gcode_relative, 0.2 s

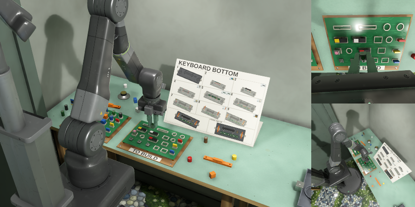R 422 -66 94, 1 0 -100, 7 -100 0, 15. Base. Camera -631 -663 1039, 72 40 -57, 47 -88 -2

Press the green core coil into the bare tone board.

G91 G1 X-34.0 Y-27.3 Z-13.5 A0.1 B0.2 C-2.5 S0.0
